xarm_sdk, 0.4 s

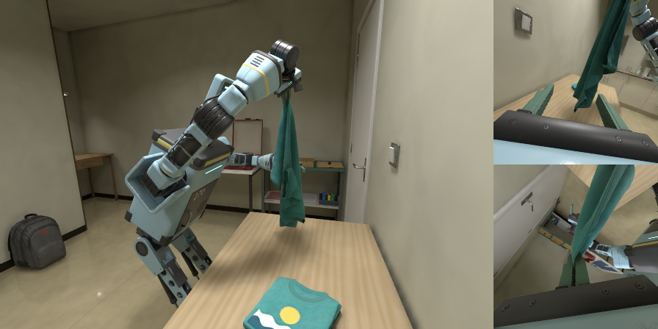R 489 17 1404, -8 76 -64, -65 -53 -55, 3. L 502 279 1059, 34 -94 0, -94 -34 0, 80. Base. Camera 630 -934 1346, -31 93 -20, 95 31 -2
right.set_servo_cartesian([488.6, 16.6, 1403.9, -139.5, 32.4, -26.3])
right.set_gripper_position(20)
left.set_servo_cartesian([502.3, 279.4, 1059.2, -172.3, -89.8, -77.6])
left.set_gripper_position(619)
base.move(0.0, 0.0, 0.0)

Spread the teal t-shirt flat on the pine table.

right.set_servo_cartesian([482.8, 17.2, 1403.2, -138.8, 22.9, -18.4])
right.set_gripper_position(4)
left.set_servo_cartesian([502.3, 279.4, 1059.2, -173.4, -89.8, -76.5])
base.move(-0.1, -0.1, 0.0)
